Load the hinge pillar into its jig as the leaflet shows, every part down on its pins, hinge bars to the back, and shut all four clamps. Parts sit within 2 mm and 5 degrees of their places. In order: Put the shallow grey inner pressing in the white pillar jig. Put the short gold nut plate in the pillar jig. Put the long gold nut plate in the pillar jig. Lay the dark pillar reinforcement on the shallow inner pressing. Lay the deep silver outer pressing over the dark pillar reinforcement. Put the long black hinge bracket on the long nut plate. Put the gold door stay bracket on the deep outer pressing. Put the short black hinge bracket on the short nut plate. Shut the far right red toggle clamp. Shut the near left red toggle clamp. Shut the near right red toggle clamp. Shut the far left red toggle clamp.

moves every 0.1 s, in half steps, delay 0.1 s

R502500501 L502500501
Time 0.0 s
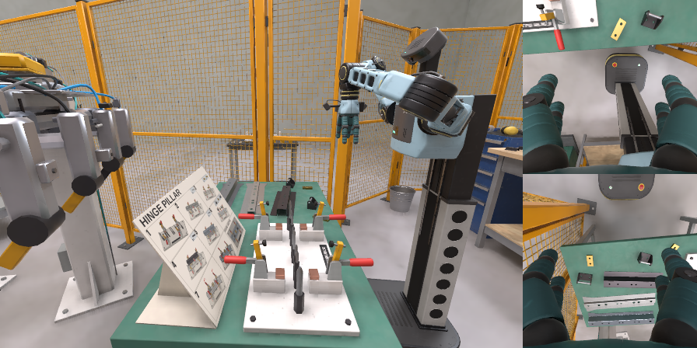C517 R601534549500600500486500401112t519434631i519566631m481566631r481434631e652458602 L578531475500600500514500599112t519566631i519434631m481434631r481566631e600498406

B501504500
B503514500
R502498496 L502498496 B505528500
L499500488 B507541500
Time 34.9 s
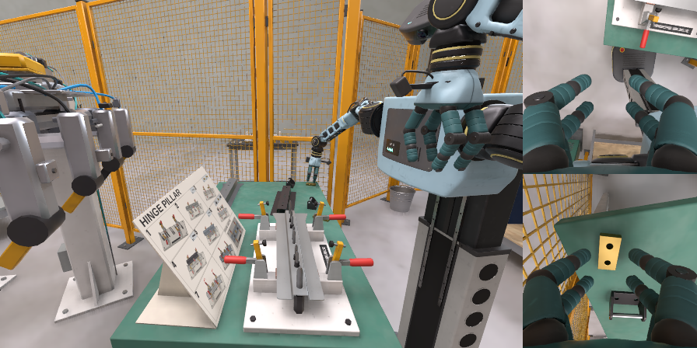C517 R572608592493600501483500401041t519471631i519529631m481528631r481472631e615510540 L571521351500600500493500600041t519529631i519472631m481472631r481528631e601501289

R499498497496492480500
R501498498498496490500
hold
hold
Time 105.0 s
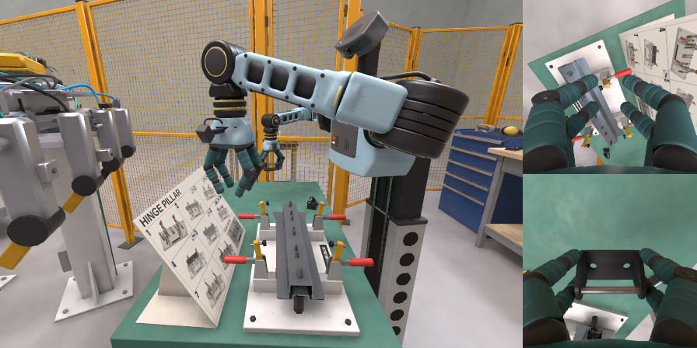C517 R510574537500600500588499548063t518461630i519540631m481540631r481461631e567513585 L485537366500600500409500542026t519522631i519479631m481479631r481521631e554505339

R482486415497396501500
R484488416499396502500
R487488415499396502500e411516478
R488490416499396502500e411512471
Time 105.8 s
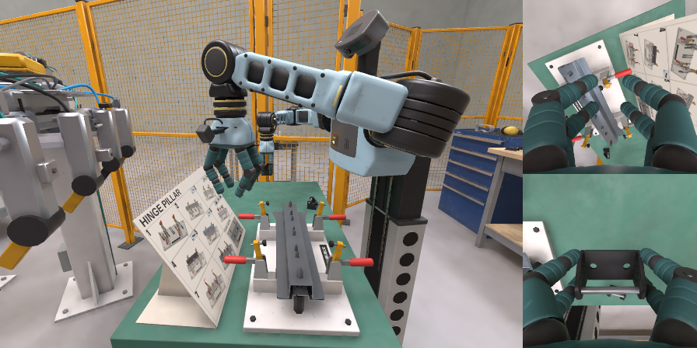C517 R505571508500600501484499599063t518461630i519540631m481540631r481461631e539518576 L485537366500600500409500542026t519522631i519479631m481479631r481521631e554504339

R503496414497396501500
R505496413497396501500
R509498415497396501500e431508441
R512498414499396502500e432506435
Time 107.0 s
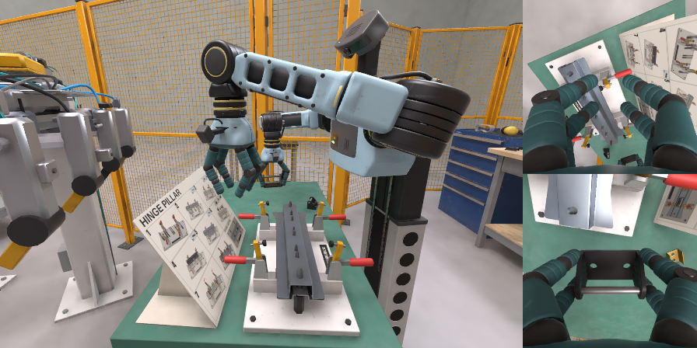C517 R510571468500600500403501476063t518461630i519540631m481540631r481461631e510522542 L485537366500600500409500542026t519522631i519479631m481479631r481521631e554505339

R536500411497396501500
R538502412498396499500
R541508413498396499500
R544516412497396501500
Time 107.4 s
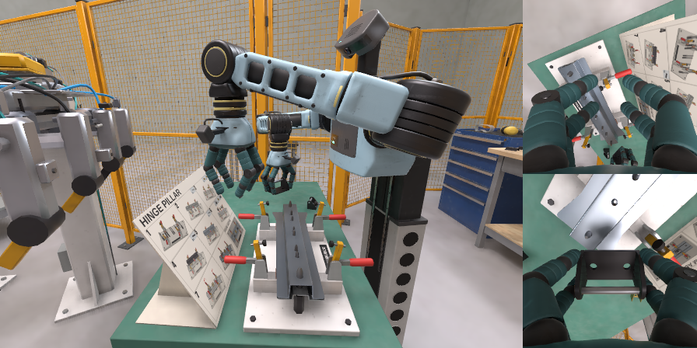C517 R515571453501600500432501426063t518461630i519540631m481540631r481461631e505522527 L486537366500600500409500542026t519522631i519479631m481479631r481521631e554505339

R544528417497400501500
R541536422497410501500
R533542443499432502500
R522540464497456501500
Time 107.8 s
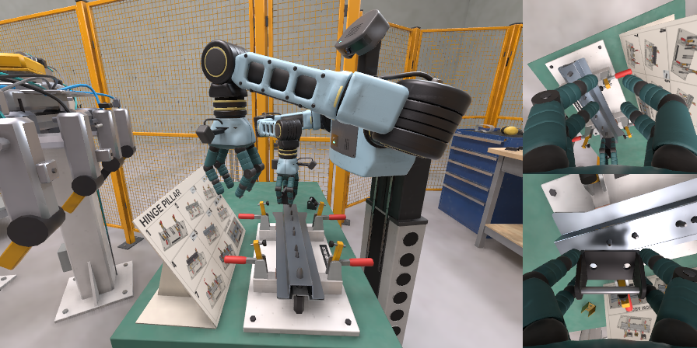C517 R523577439500600501484501401063t518461630i519540631m481540631r481461631e505523513 L486537366500600501409500542026t519522631i519479631m481479631r481521631e554505339

R513528484497476501500
hold
R503504499
hold
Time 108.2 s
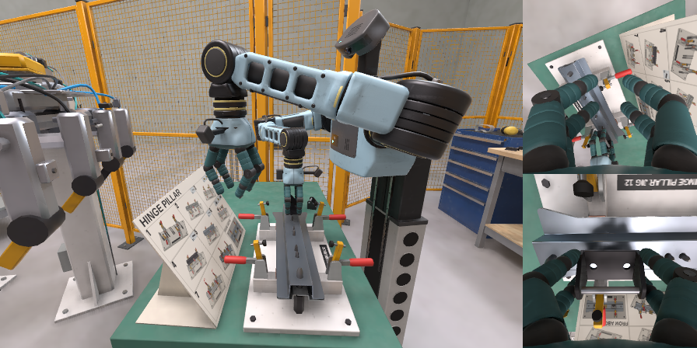C517 R524581436500600500494500400063t518461630i519540631m481540631r481461631e505525511 L485537366500600501409500542026t519522631i519479631m481479631r481521631e554505339

hold
hold
hold
hold
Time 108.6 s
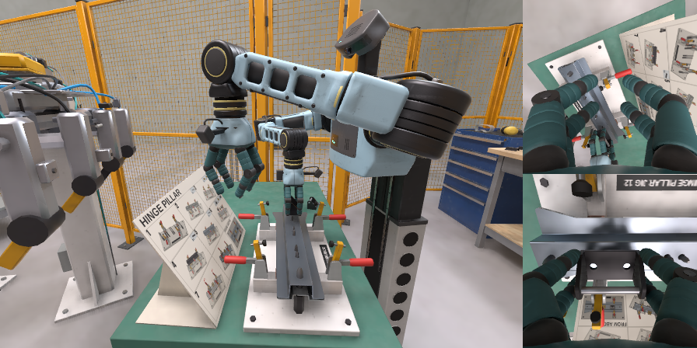C517 R524581436500600500494500400063t518461630i519540631m481540631r481461631e505525510 L486537366500600501409500542026t519522631i519479631m481479631r481521631e554505339

R504498506
hold
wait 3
R501500503
R498502504
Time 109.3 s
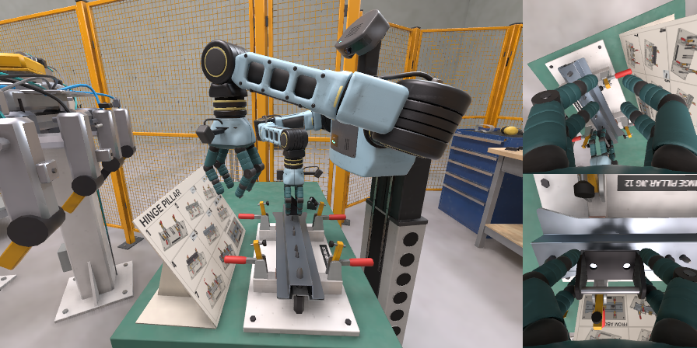C517 R524581437500600500494500400063t518461630i519540631m481540631r481461631e505525511 L486537366500600501409500542026t519522631i519479631m481479631r481521631e554505339

R497506505500498500500
R498510504
R500512504
R501512503
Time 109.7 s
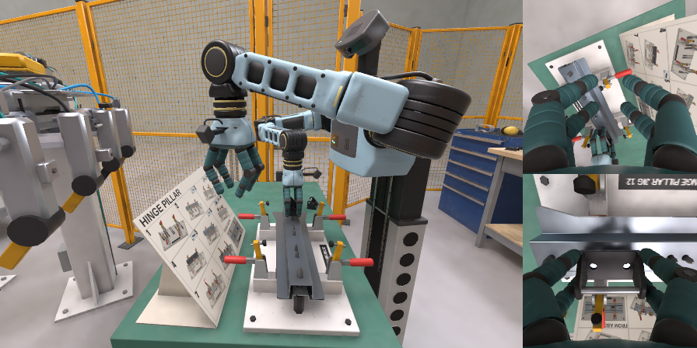C517 R524583437500600500495500400063t518461630i519540631m481540631r481461631e505526511 L485537366500600501409500542026t519522631i519479631m481479631r481521631e554505339

R501510503
R502510501
R502510501
R504510502
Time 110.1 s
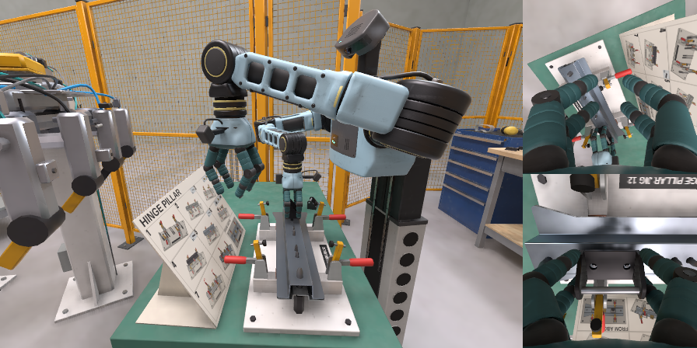C517 R523585437500600500495500400063t518461630i519540631m481540631r481461631e505527511 L486537366500600501409500542026t519522631i519479631m481479631r481521631e554505339

R503512504
R503512504
R501512503
R501510503
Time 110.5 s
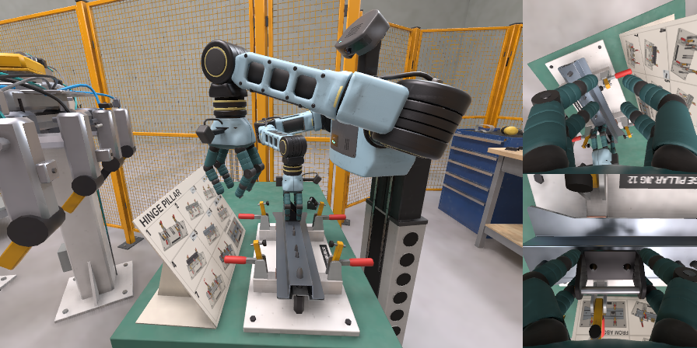C517 R524587437500600500495500400063t518461630i519540631m481540631r481461631e505528511 L486537366500600501409500542026t519522631i519479631m481479631r481521631e554505339

R501508503
hold
hold
R501498503
hold
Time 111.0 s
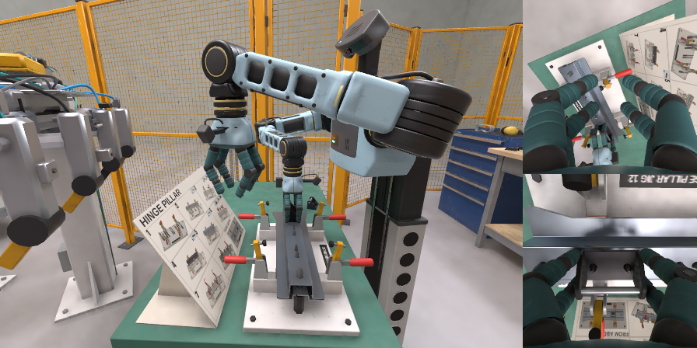C517 R523587437500600499495500400063t518461630i519540631m481540631r481461631e505528511 L486537366500600501409500542026t519522631i519479631m481479631r481521631e554505339

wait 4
R504500502t500524495i500463490m500463490r500536491
Rt500506500i500491500m500491500r500509500
Rt500498500i500502500m500502500r500498500
Rt500497500i500503500m500503500r500497500
Rt500493500i500506500m500506500r500494500
Rt500492500i500507500m500507500r500493500
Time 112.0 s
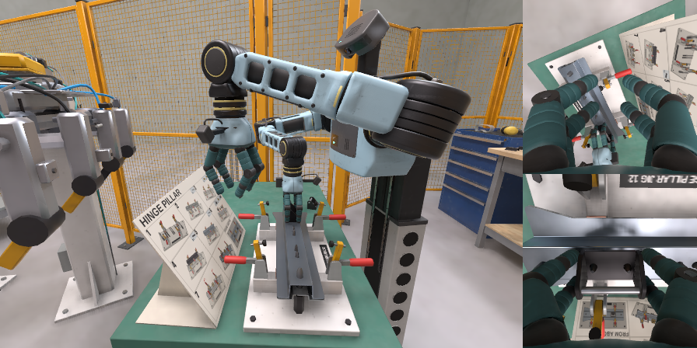C517 R524587437500600500495500400069t518458630i519543631m481543631r481458631e506528511 L485537366500600501409500542026t519522631i519479631m481479631r481521631e554505339

Rt500494500i500505500m500505500
Rt500498501i500501500m500502500r500497500
R501494503
R501478503t500501500
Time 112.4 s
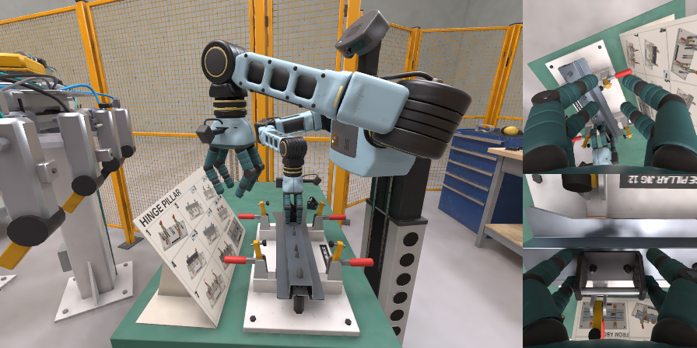C517 R524587437500600500495500400080t518452631i519548631m481548631r481452631e506528511 L486537366500600501409500542026t519522631i519479631m481479631r481521631e554505339

R499456506499504502500t500508500i500493500m500492500r500508500
R497428514500518500500t500511500i500489500m500489500r500512500
R493412528500536500500t500512500i500489500m500489500
R484412546500560500500t500506500i500493500m500499500
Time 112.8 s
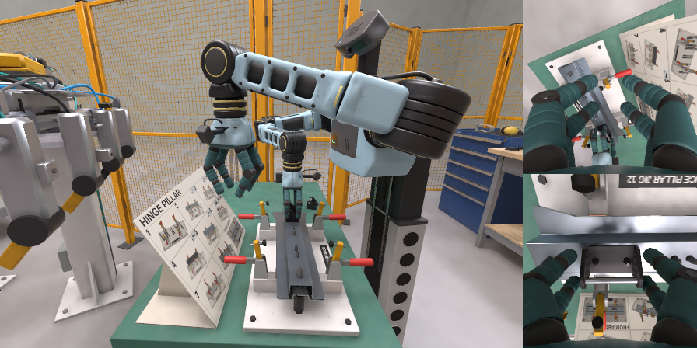C517 R523580438500600499490499400065t518460631i519541631m481544631r481460631e505524513 L486537366500600501409500542026t519522631i519479631m481479631r481521631e554505339

R476424562500582500500t500508499i500488499m500485499r500512499
R469442570500596500500t500509499i500486498m500485498r500514498
R467460571501602498500t500502500i500497500m500495500r500503500
R466476568501606498500m500500501
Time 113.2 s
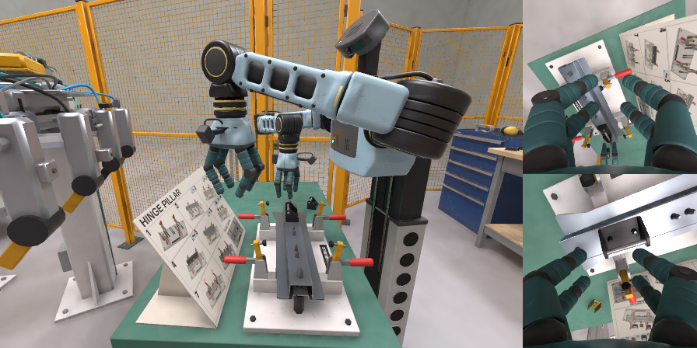C517 R518568448500600499444499417041t518470631i519528630m481529630r481472630e505520523 L486537366500600501409500542026t519522631i519479631m481479631r481521631e554505339

R462486566503606499500m500503501r500495501
R461494565502606501500
R459498564502606501500
R458500562500606500500
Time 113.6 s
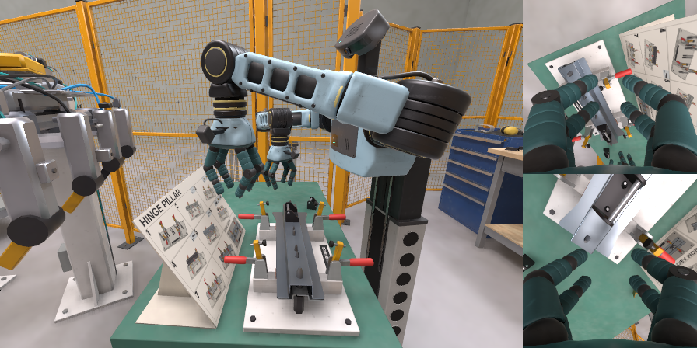C517 R513566457500600500410499456048t518468631i519532631m481532632r481468631e507519534 L486537366500600501409500542026t519522631i519479631m481479631r481521631e554505339

R455498558500606500500
R453498554500606500500
R452498552500606500500
R449500548500606500500
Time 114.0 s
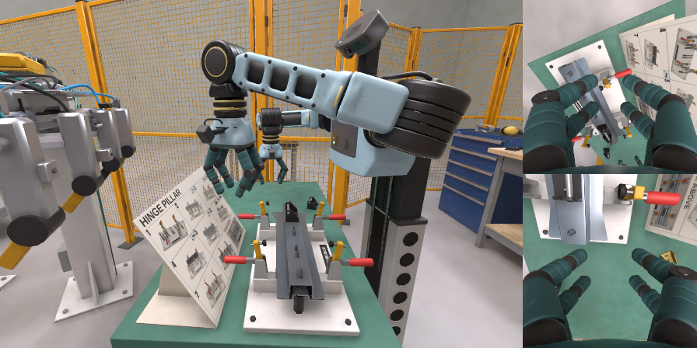C517 R505566466500600500401500513048t518467631i519532631m481532632r481468631e510519543 L486537366500600501409500542026t519522631i519479631m481479631r481521631e554505339

R447500547500606500500
R446500545500604500500
R443500543500604500500
R442500540500604500500
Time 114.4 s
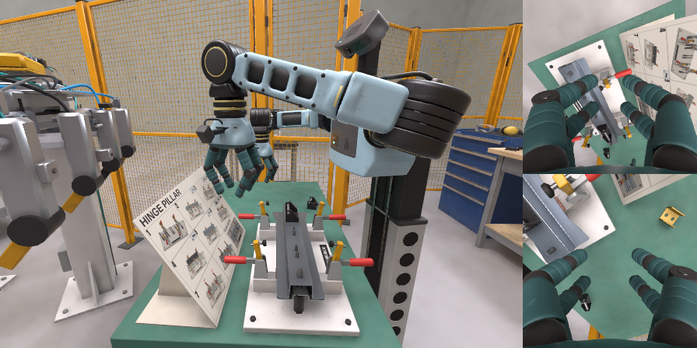C517 R497566473500600500424500565048t518467631i519532631m481532632r481468631e512520548 L486537366500600501409500542026t519522631i519479631m481479631r481521631e554505339

R439502537500606500500
R437506536502606501500
R436512533502606501500
R434520529501606503500
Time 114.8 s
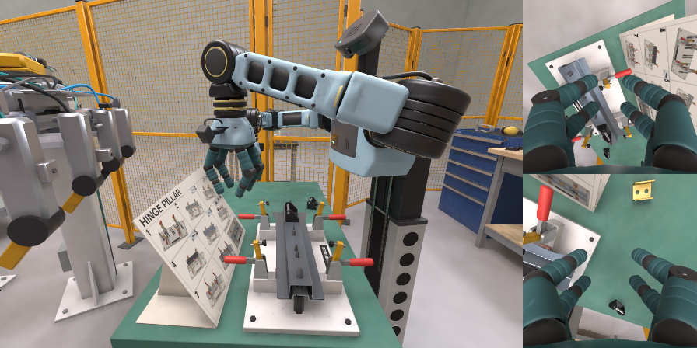C517 R486567478501600500473500596048t518467631i519532631m481532632r481468631e513520550 L486537366500600501409500542026t519522631i519479631m481479631r481521631e554505339

R433528527499606502500
R432536524499606502500
R428544522499604502500
R426558519501604503500
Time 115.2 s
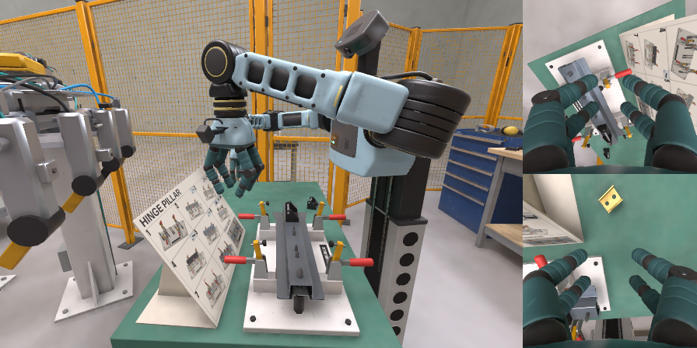C517 R475571482501600500531500595048t518467631i519532631m481532632r481468631e513522549 L486537366500600500409500542026t519522631i519479631m481479631r481521631e554505339

R427576517501602503500
R431598512501594503500
R443616512499580502500
R462626508499554502500e496544469
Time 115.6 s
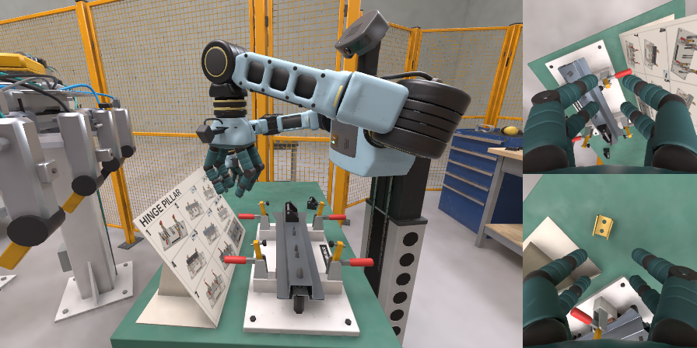C517 R464584485501600500576499565048t518467631i519532631m481532632r481468631e511528544 L485537366500600500409500542026t519522631i519479631m481479631r481521631e554505339

R480620504
R492598503500512504500
R500570500
R502540501
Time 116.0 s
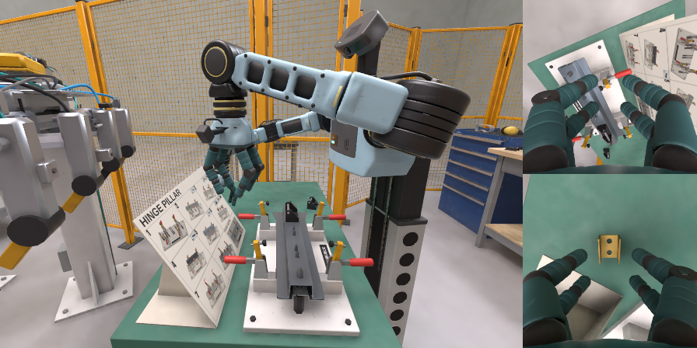C517 R459603486501600500587499549048t518467631i519532631m481532632r481468631e511534540 L485537366500600500409500542026t519522631i519479631m481479631r481521631e554505339

hold
hold
hold
hold
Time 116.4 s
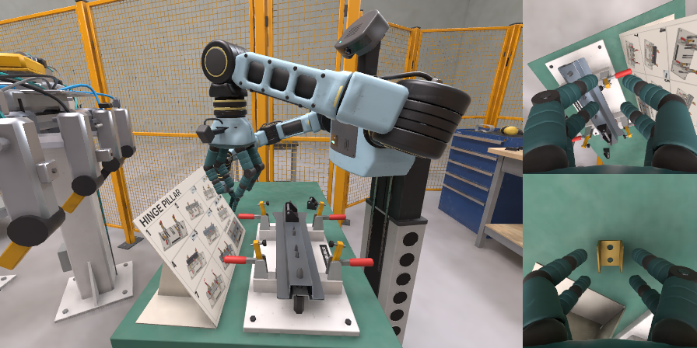C517 R460606485499600500587500550048t518467631i519532631m481532632r481468631e511535540 L486537366500600501409500542026t519522631i519479631m481479631r481521631e554505339

hold
hold
hold
R503500499
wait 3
R504512502
R505526503499500497500
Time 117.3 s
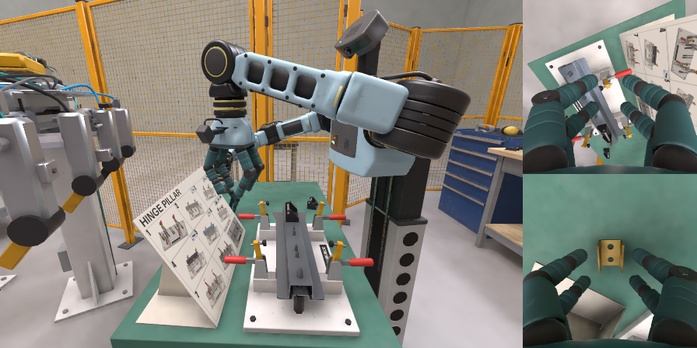C517 R460606485499600500587500550048t518467631i519532631m481532632r481468631e511535540 L486537366500600501409500542026t519522631i519479631m481479631r481521631e554505339

R505536503
R504538502
R502532501
R502524501t500506500i500494500m500493500r500506500
